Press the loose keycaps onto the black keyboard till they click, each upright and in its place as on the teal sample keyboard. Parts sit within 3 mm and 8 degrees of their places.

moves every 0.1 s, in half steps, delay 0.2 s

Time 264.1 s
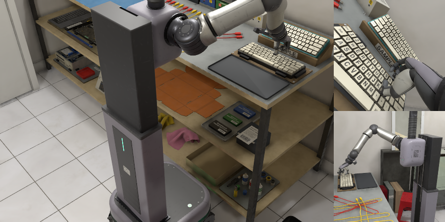C539 R614730636500600500573500568016t514520591i514559592m505536562r492534556e576636568

hold
hold
hold
R481474489498500499500t499497500i499502500
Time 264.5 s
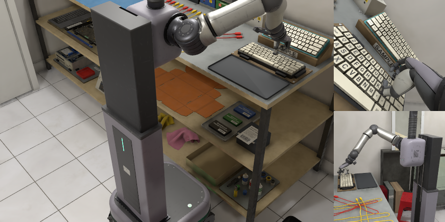C539 R614730636500600501576500566016t514520591i514559592m505536562r492534556e577637567

R461446473t498490501i498511500
R434408453t499488503i499512503
R415390440i499510502
R414408439
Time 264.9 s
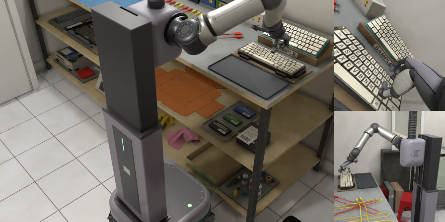C539 R610725633500600500576500566024t513514591i513565592m505536562r492534556e575633564

R425444448t500498500
R447478464
R470494478
hold
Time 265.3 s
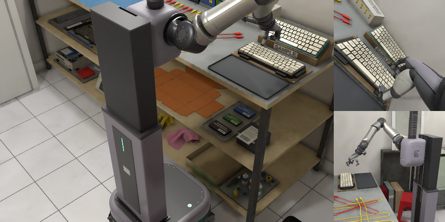C539 R596710622501600500575499566034t513507593i513572594m505536562r492534556e568622549

R492500497
hold
hold
hold
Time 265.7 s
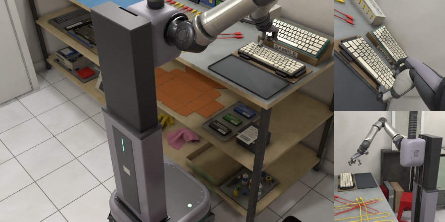C539 R594710620500600500576500566035t513507593i513572594m505536562r492534556e566621545

hold
hold
hold
hold
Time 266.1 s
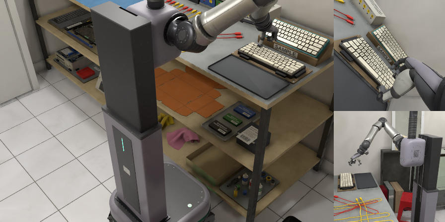C539 R594710620500600500575500566035t513507593i513572594m505536562r492534556e566621545

hold
hold
hold
hold
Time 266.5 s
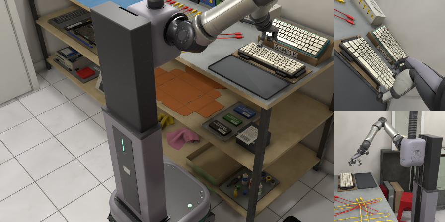C539 R594710620500600500575500566035t513507593i513572594m505536562r492534556e566621545

done
